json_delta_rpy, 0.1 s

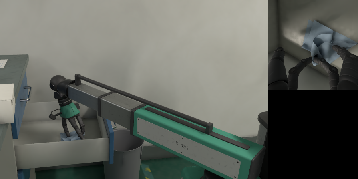R 485 -564 457, -30 18 -94, 46 -83 -31, 126, tips 19 -88 141, 18 61 146, -18 7 143, -18 -8 144. Camera 459 675 1180, -17 -91 -38, -99 16 4

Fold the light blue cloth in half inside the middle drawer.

{"arm": {"position": {"x": 1.1, "y": 0.6, "z": -0.2}, "rotation": {"roll": -2.2, "pitch": 0.8, "yaw": -0.3}}}
